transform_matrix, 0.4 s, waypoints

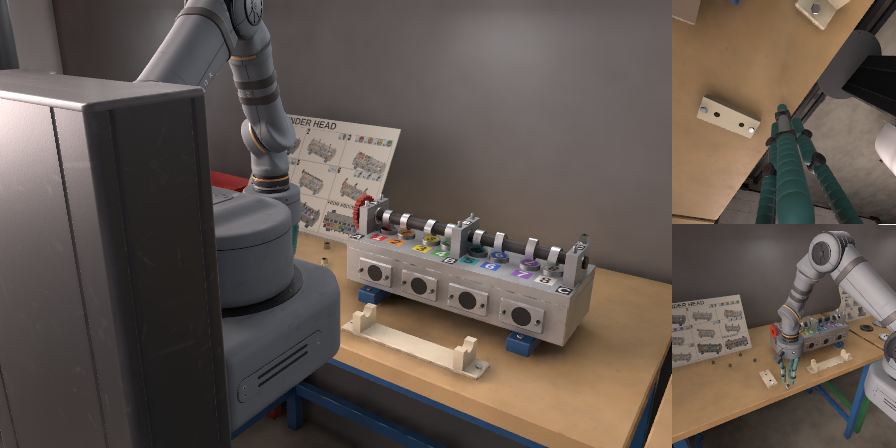R 414 262 865, 0 0 -100, -28 -96 0, 24. Base. Camera -321 -418 1359, 76 56 -34, 59 -81 0
matrix: 0.961 -0.277 0.004 0.414 -0.277 -0.961 -0.005 0.262 0.005 0.003 -1.000 0.865; gripper: 0.024
base: 0.000 0.000 0.000

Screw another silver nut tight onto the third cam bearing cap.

matrix: 0.963 -0.268 0.005 0.414 -0.268 -0.963 0.002 0.265 0.004 -0.003 -1.000 0.863
